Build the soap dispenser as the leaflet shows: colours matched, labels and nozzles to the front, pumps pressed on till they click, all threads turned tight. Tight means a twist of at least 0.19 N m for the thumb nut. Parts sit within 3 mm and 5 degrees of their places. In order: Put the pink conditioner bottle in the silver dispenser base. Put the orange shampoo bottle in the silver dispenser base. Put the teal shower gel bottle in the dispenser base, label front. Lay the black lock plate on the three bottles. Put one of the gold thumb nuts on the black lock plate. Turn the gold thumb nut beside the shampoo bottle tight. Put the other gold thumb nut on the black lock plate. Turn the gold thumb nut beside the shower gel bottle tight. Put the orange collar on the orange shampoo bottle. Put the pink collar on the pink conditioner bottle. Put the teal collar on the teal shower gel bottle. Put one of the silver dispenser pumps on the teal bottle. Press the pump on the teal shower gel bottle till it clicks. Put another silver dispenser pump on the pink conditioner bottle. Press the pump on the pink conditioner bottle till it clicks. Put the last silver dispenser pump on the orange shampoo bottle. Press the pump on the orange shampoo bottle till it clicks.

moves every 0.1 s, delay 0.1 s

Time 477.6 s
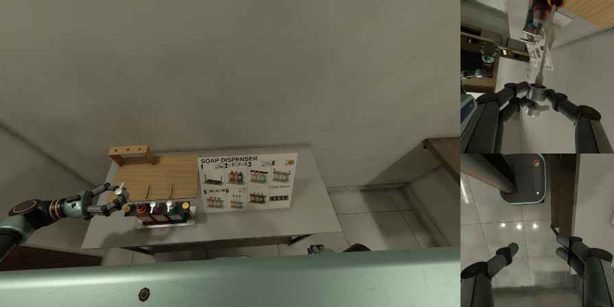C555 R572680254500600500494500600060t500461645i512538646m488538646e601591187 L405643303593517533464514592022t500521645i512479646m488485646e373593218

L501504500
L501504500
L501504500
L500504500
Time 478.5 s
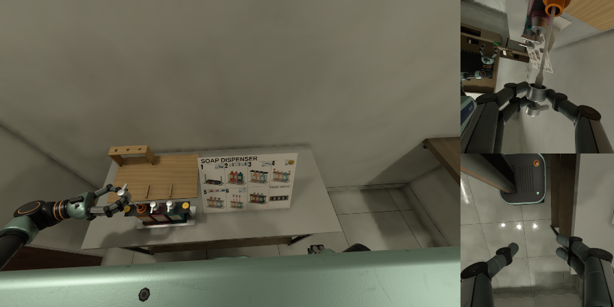C555 R572680254500600500494500600060t500461645i512538646m488538646e601591187 L405646303593517533464514592022t500521645i512479646m488485646e375596219

hold
L501502500
L501506500
L500513500
L500520500
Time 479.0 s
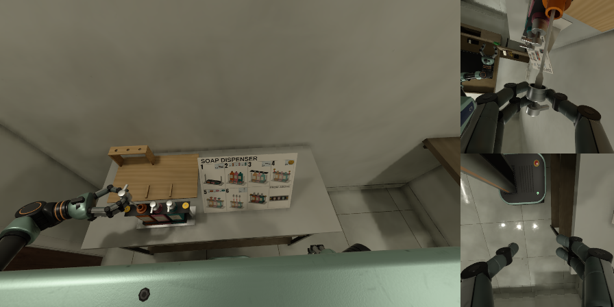C555 R572680254500600500494500600060t500461645i512538646m488538646e601591187 L405648303593517533464514592022t500521645i512479646m488485646e376598220

L501525500
L501527500
L501526500
L501523500
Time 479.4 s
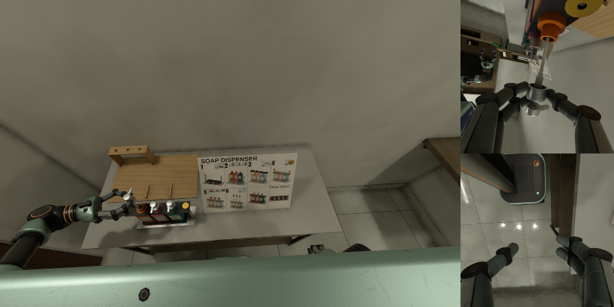C555 R572680254500600500494500600060t500461645i512538646m488538646e601591187 L405657303593517533464514592022t500521645i512479646m488485646e382605224

L501516500
L501510500
hold
hold
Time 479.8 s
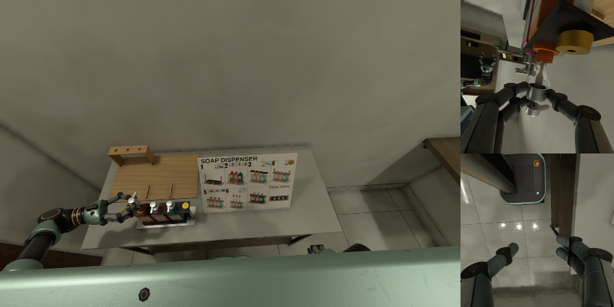C555 R572680254500600500494500600060t500461645i512538646m488538646e601591186 L405665303593517533464514592022t500521645i512479646m488485646e386610229

L500499499
hold
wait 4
L500500500
L499500500
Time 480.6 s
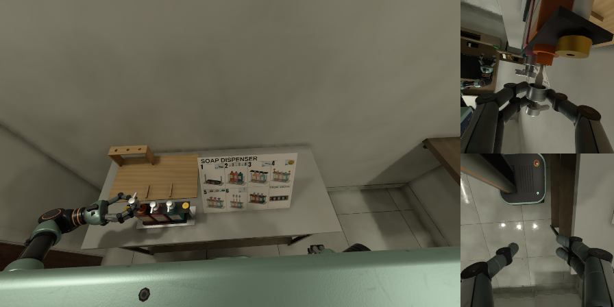C555 R572680254500600500494500600060t500461645i512538646m488538646e601591187 L405665303593517533464514592022t500521645i512479646m488485646e386610229

hold
hold
hold
L501502500
L501505500
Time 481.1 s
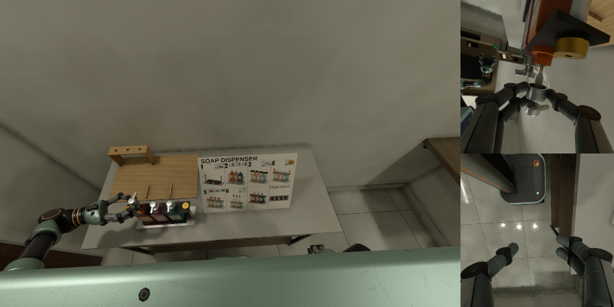C555 R572680254500600500494500600060t500461645i512538646m488538646e601591187 L404665303593517533464514592022t500521645i512479646m488485646e386610229

L500511500499500499500
L499515501
L500513501
L501509501
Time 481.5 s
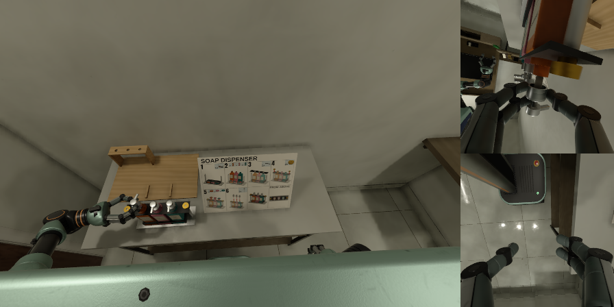C555 R572680254500600500494500600060t500461645i512538646m488538646e601591187 L404670303593516533464516592022t500521645i512479646m488485646e389612234

hold
hold
hold
L500500499
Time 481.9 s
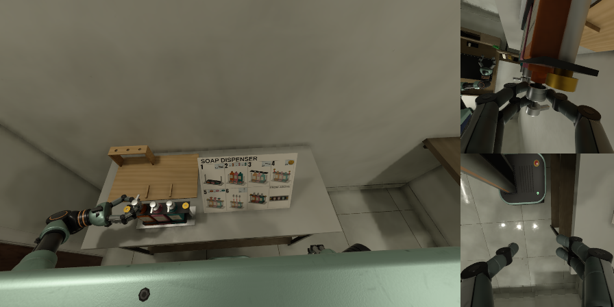C555 R572680254500600500494500600060t500461645i512538646m488538646e601591186 L404672303593516533464516592022t500521645i512479646m488485646e390613237

L500501499
L500503499500500501500
L500504500
L500505500
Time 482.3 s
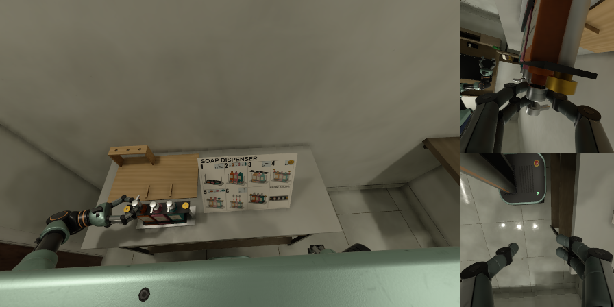C555 R572680254500600500494500600060t500461645i512538646m488538646e601591186 L404673303593517533464515592022t500521645i512479646m488485646e390613237

L501504500
L501505499
L500499499
hold
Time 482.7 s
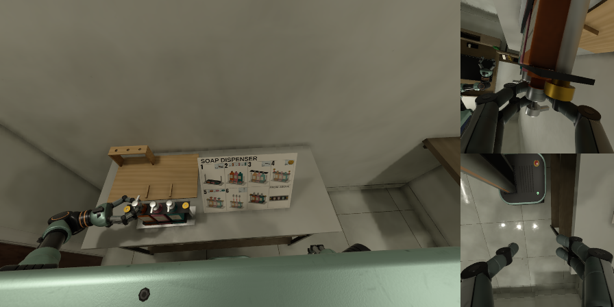C555 R572680254500600500494500600060t500461645i512538646m488538646e601591187 L404674304593516533464515592022t500521645i512479646m488485646e391613240

hold
hold
hold
hold
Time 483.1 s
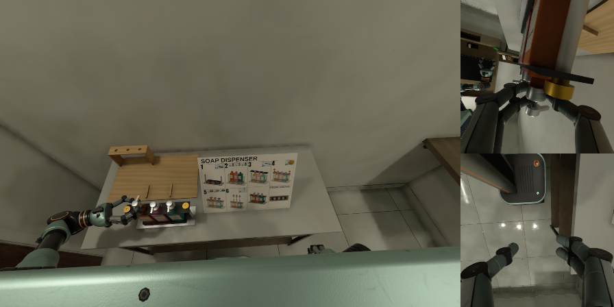C555 R572680254500600500494500600060t500461645i512538646m488538646e601591186 L404674303593517533464515592022t500521645i512479646m488485646e391613239

L501497499
L500494500
L500490500
L500488500
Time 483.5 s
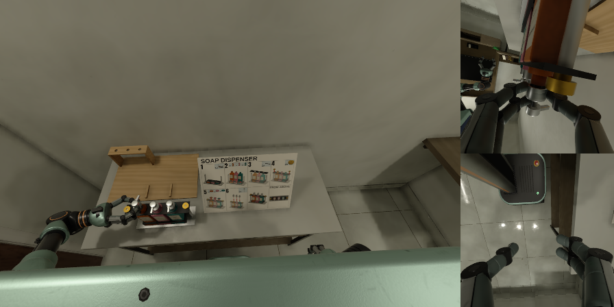C555 R572680254500600500494500600060t500461645i512538646m488538646e601591186 L404673303593517533464515592022t500521645i512479646m488485646e390613237

L500489499t500487496
L500491499
hold
L501498500
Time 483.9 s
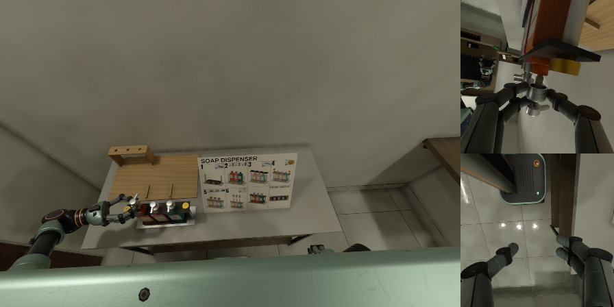C555 R572680254500600500494500600060t500461645i512538646m488538646e601591187 L404669303593517533464515592022t500522645i512479646m488485646e388611233

hold
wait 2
L501502499
L502506499
L502508500
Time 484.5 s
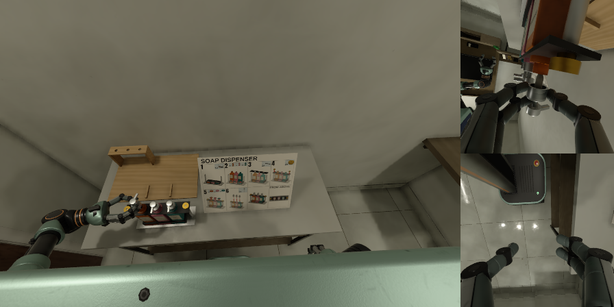C555 R572680254500600500494500600060t500461645i512538646m488538646e601591187 L404669303593517533464515592022t500522645i512479646m488485646e388611233

L501507500
L500504500
hold
hold
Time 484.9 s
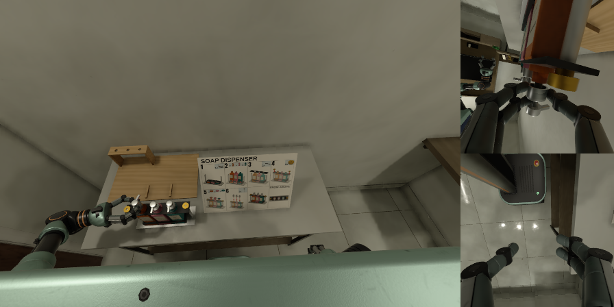C555 R572680254500600500494500600060t500461645i512538646m488538646e601591186 L404672303593517533464515592022t500522645i512479646m488485646e390612236

hold
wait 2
L501501500
L501502500
L501504500
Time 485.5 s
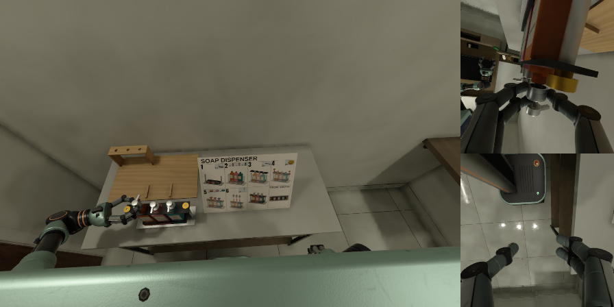C555 R572680254500600500494500600060t500461645i512538646m488538646e601591187 L404673303593517533464515592022t500522645i512479646m488485646e390612236

L500505499
L501505499
L501505500m500501500
L500498500
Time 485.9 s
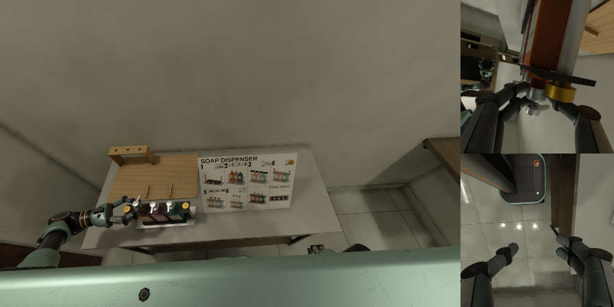C555 R572680254500600500494500600060t500461645i512538646m488538646e601591187 L404675303593517533464515592022t500522645i512479646m488485646e391613239

hold
L500496499
hold
hold
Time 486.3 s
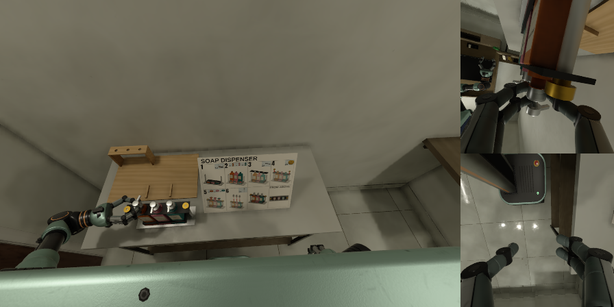C555 R572680254500600500494500600060t500461645i512538646m488538646e601591187 L404674303593517533464515592022t500522645i512479646m488485646e391613238

hold
Lt500490497i500513496
Lt500498499i500503499m500501500
Lt500501500i500499500m500499500
Lt500503500i500498500m500497500
Lt500503500i500497500m500496500
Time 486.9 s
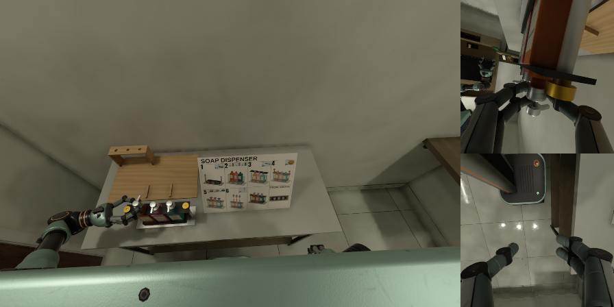C555 R572680254500600500494500600060t500461645i512538646m488538646e601591186 L404674303593517533464515592024t500523645i512478646m488485646e390613238

Lt500505500i500495500m500492500
Lt500507500i500491500m500483500
Lt500506500m500482500
Lm500484500
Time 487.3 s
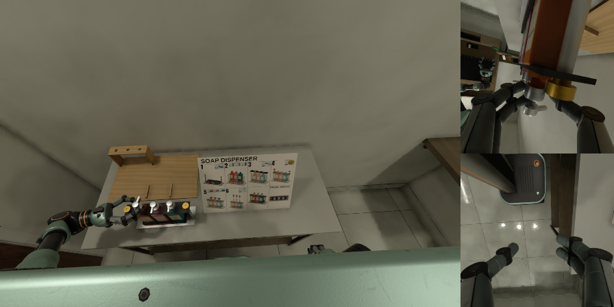C555 R572680254500600500494500600060t500461645i512538646m488538646e601591187 L404674303593517533464515592036t500528646i512473646m488478646e390613238

Li500499500m500493500
L499499499t500504500i500498500m500498500
L496498498m500502500
L491496497
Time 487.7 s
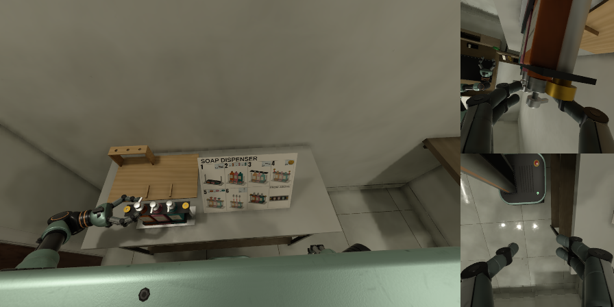C555 R572680254500600500494500600060t500461645i512538646m488538646e601591187 L404674303593517533464515592049t500532646i512468646m488464646e390613238

L484492494
L478490491
L475490490
L477490491
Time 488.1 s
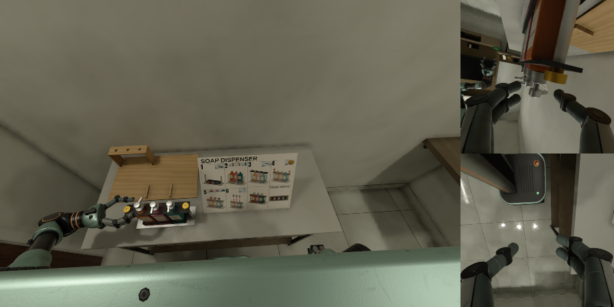C555 R572680254500600500494500600060t500461645i512538646m488538646e601591186 L398671301593517533464515592052t500535646i512467646m488466646e388611239

L484492493501500500500
L491495496
L496497498
hold
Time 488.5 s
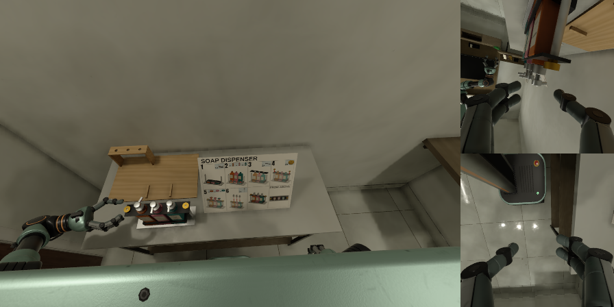C555 R572680254500600500494500600060t500461645i512538646m488538646e602591187 L391669298593517534464515592052t500535646i512467646m488466646e385608241

hold
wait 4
L502500500
hold
hold
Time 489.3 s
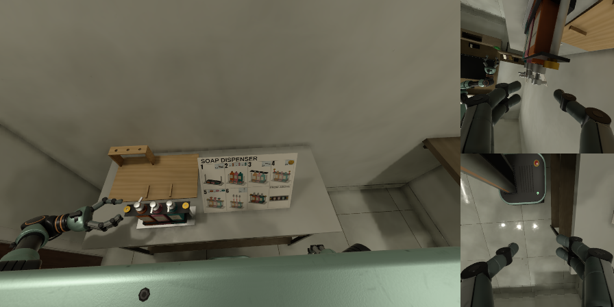C555 R572680254500600500494500600060t500461645i512538646m488538646e601591187 L391669298593517533464515592052t500535646i512467646m488466646e385608241

hold
L501498499503502503500t500495500i500505500m500505500
L502496500507504508500
L504494501513507516500t500495500
L507492502518510522500t500498500i500501500m500501500
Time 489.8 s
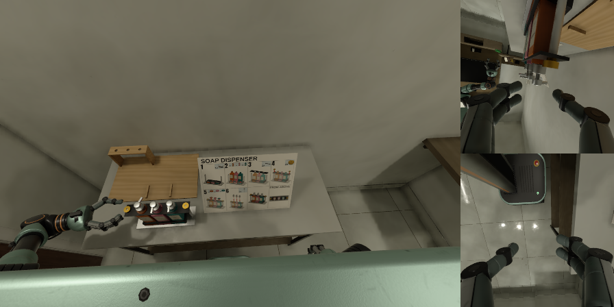C555 R572680254500600500494500600060t500461645i512538646m488538646e601591186 L391668298593520532466509594046t500532646i512469646m488469646e384608238

L509490502521512526500t500493498i500505499m500505499
L509490502523514527500t500497499i500501500m500501500
L510490502523516527500t500493498i500505499m500505499
L510490503522517526500t500503501i500499501m500500501
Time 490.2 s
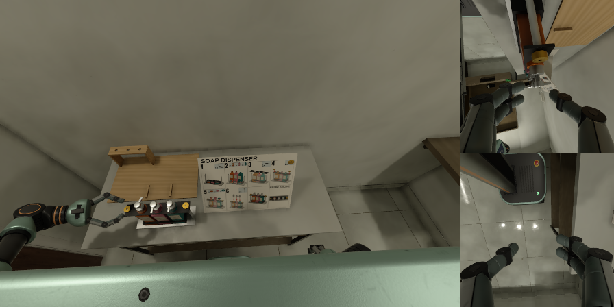C555 R572680254500600500494500600060t500461645i512538646m488538646e601591187 L394666299586544526485473595037t500527645i512473646m488472646e377600224

L510490503521519526500t500503501
L510490503520521525500
L510490503518523525500i500499500
L510491503516525525500
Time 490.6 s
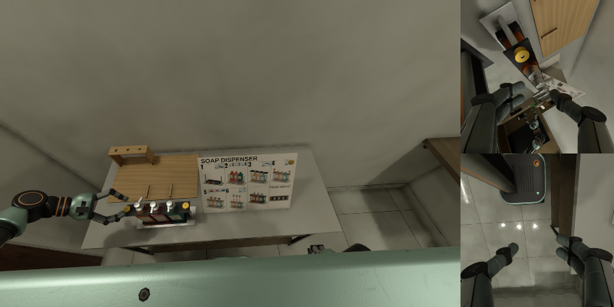C555 R572680254500600500494500600060t500461645i512538646m488538646e601591187 L397663300572566521525448582039t500528645i512473647m488472647e369587219

L510491503514526524500
L510491502513528523500
L510491502511529522500
L510491503509530522500
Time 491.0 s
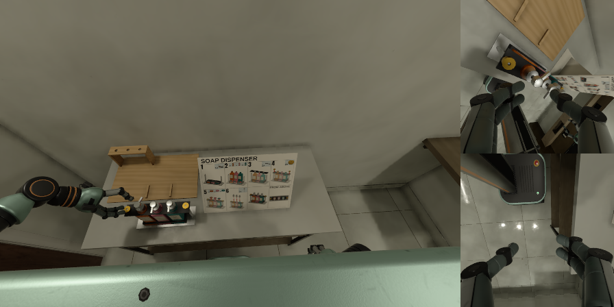C555 R572680254500600500494500600060t500461645i512538646m488538646e601591187 L401660301552585513569450553040t500529645i512472647m488472647e364578221

L510492503506530521500
L509492503504532521500
L509493503503532520500
L510494503502532520500
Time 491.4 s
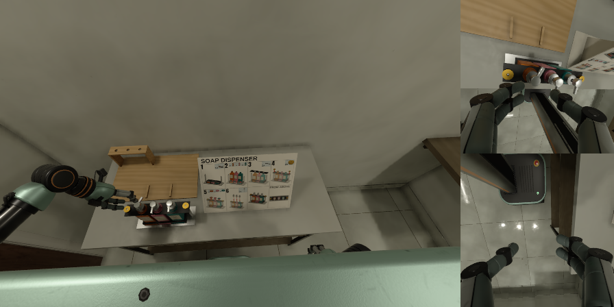C555 R572680254500600500494500600060t500461645i512538646m488538646e601591187 L404657302528596504595472511040t500529645i512472647m488472647e371591223

L509500502501529518500
L508506502500525516500
L505511500499515510500
L503511499
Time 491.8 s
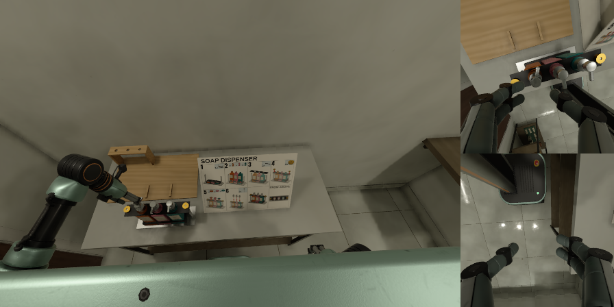C555 R572680254500600500494500600060t500461645i512538646m488538646e601591186 L406657303504600500596497471040t500529645i512472647m488472647e389612226

L500508498
hold
hold
hold
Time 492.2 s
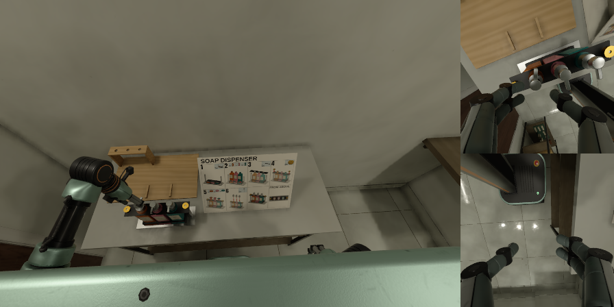C555 R572680254500600500494500600060t500461645i512538646m488538646e601591187 L407660303500600499594500466040t500529645i512472647m488472647e394616227

hold
L500502500
L500506500501499500500
L500511500
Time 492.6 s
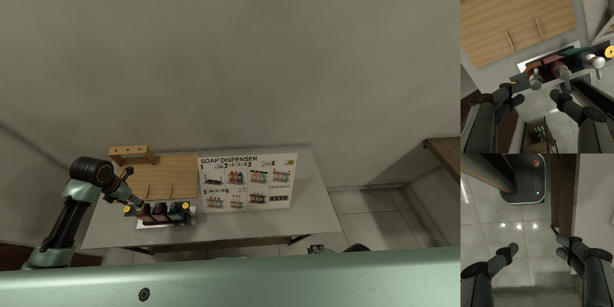C555 R572680254500600500494500600060t500461645i512538646m488538646e601591187 L407660303500600499594500466040t500529645i512472647m488472647e394616226

L500514500501499500500
L501514500
L500513500
L501510500
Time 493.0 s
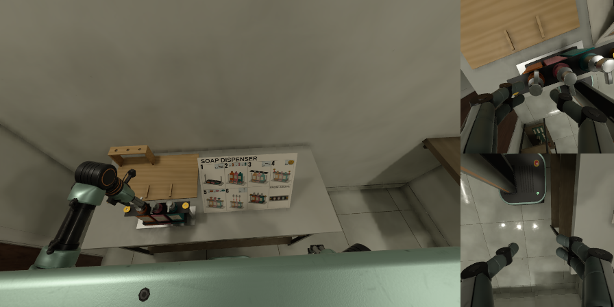C555 R572680254500600500494500600060t500461645i512538646m488538646e601591187 L407666303500600500594500467040t500529645i512472647m488472647e397617225

L500506499
L500502499
hold
L500500500
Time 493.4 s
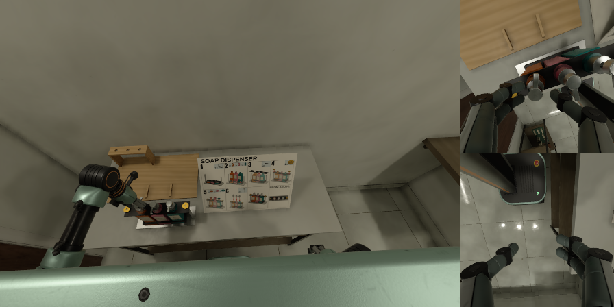C555 R572680254500600500494500600060t500461645i512538646m488538646e601591187 L407669303500600500594500467040t500529645i512472647m488472647e399618225

Lt500495500i500505500m500505500
hold
Li500505500m500505500
Lt500495500i500505500m500505500
Lt500496500i500505500m500505500
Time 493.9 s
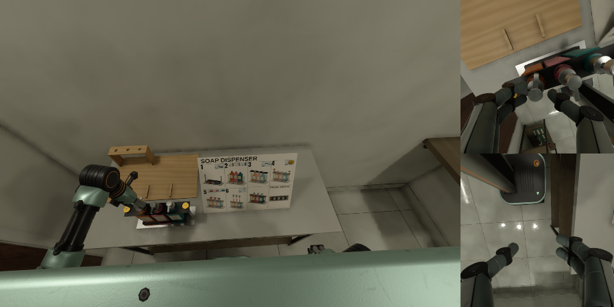C555 R572680254500600500494500600060t500461645i512538646m488538646e601591187 L407669303500600500594500467031t500524645i512476647m488476647e399618225

Lt500496500i500505500m500505500
Lt500496500i500505500m500505500
Lt500496500i500505500m500505500
Lt500496500i500505500m500505500
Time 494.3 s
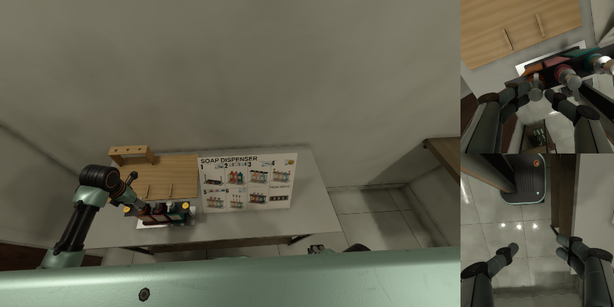C555 R572680254500600500494500600060t500461645i512538646m488538646e601591187 L407669303500600500594500467021t500520645i512482647m488482647e399618225

Lt500496500i500505500m500506500
Lt500499500i500501500m500502500
Lt500490496i500507497m500508497
Lt500481491i500514494m500515493
Lt500475487i500519491m500520491
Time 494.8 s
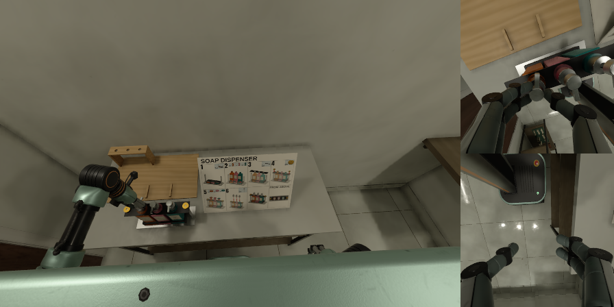C555 R572680254500600500494500600060t500461645i512538646m488538646e601591187 L407669303500600500594500467016t500518646i512485647m488485647e399618225

Lm500519491
Lt500476488i500519492m500519491
hold
hold
L500499499500517500500
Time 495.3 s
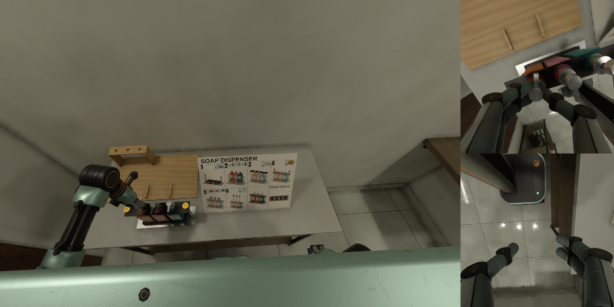C555 R572680254500600500494500600060t500461645i512538646m488538646e601591187 L407669303500600500594500467012t500516644i512486646m488486646e399618225

L500499499500534500500
L500499499500543500500
L500499499500544500500
L500499499500543500500
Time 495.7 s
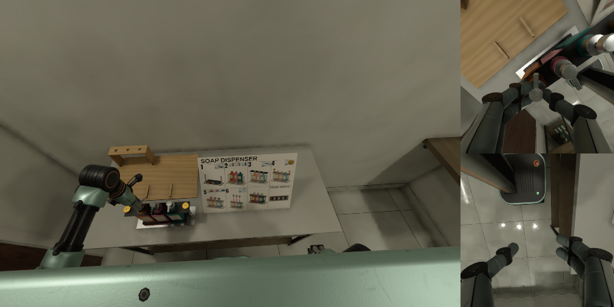C555 R572680254500600500494500600060t500461645i512538646m488538646e601591186 L407669303500600500575500434012t500516644i512486646m488486646e399618224

L499499499500544500500
L499500499500544500500
L499500499500543500500
L500499499500543500500
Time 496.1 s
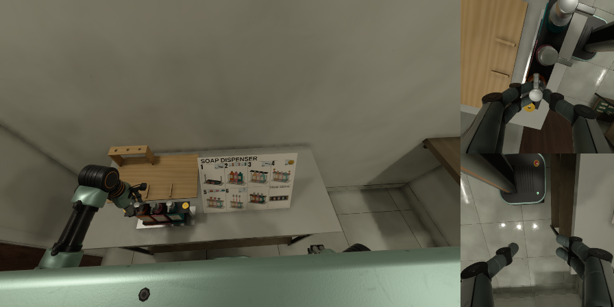C555 R572680254500600500494500600060t500461645i512538646m488538646e601591187 L407669303500600500523500403012t500516644i512486646m488486646e398618224

L499499500500544500500
L499499500500544500500
L499499500500544500500
L500499500500543500500
